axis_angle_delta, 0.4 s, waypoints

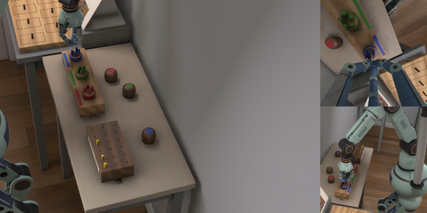R 365 270 136, -1 -1 -100, -51 86 0, 4, tips 0 -10 146, 9 5 147, -9 5 146. Base. Camera 84 -1274 1427, 28 63 -72, 94 -33 7

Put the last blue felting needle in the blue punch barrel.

position: 0.0 -0.1 -2.5; rotation: -0.42 0.29 -0.86 0.5; gripper: 0.0; thumb: 0.0 0.7 -0.4; index: -1.3 -0.6 -0.7; middle: 1.2 -0.6 -0.7
base: 0.0 0.0 0.0
